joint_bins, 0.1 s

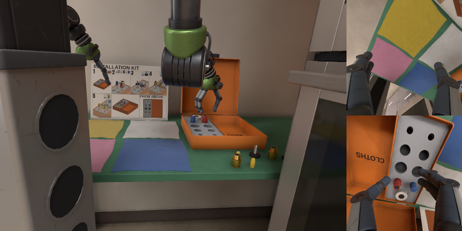R joints 2 10 91 -31 -77 -127, 571 -291 133, 0 0 -100, -59 81 0, 58, tips 0 -38 146, 12 37 147, -12 37 147. L joints 4 -6 127 29 -92 139, 442 194 233, 0 0 -100, 70 -71 0, 126, tips 0 75 145, 12 -74 147, -12 -74 147. Torso joints 766. Base. Camera -312 -287 343, 95 16 -27, 18 -98 5

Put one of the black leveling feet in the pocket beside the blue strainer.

134 123 134 129 129 123 121 128 128 128 128 128 128 128 128 128 128 128 128 128 128 128 255 128 128 128 128 128 128 128 128 128 128 128 128 128
